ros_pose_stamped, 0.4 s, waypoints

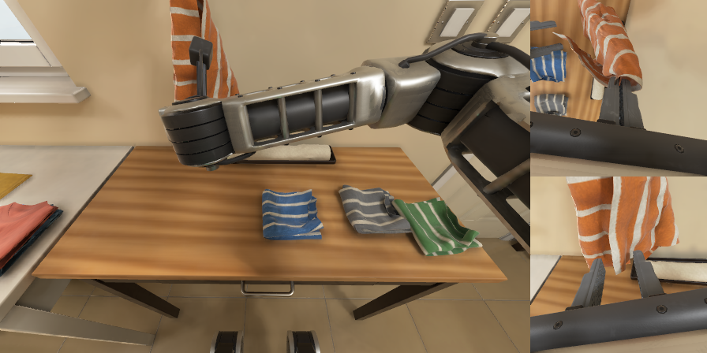R 481 125 1079, 90 27 -34, 29 -96 1, 36. L 570 128 1291, 29 -1 -96, 96 -1 29, 2. Base. Head 0 46. Camera 121 1 1259, 70 0 -72, 0 -100 0
right_pose: {position: {x: 0.4809, y: 0.1245, z: 1.0792}, orientation: {x: -0.809, y: -0.123, z: -0.570, w: 0.079}}
right_gripper: {position: 0.0359}
left_pose: {position: {x: 0.5701, y: 0.1277, z: 1.2909}, orientation: {x: 0.703, y: 0.696, z: 0.100, w: 0.107}}
left_gripper: {position: 0.0018}
base: {forward: 0.0000, left: 0.0000, turn_left: 0.000}
head: {pan: 0.000, tilt: 0.798}

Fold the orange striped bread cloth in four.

right_pose: {position: {x: 0.4870, y: 0.1268, z: 1.0763}, orientation: {x: -0.809, y: -0.123, z: -0.569, w: 0.080}}
left_pose: {position: {x: 0.5703, y: 0.1268, z: 1.2910}, orientation: {x: 0.703, y: 0.696, z: 0.100, w: 0.106}}
left_gripper: {position: 0.0021}
base: {forward: 0.0000, left: -0.0001, turn_left: 0.000}
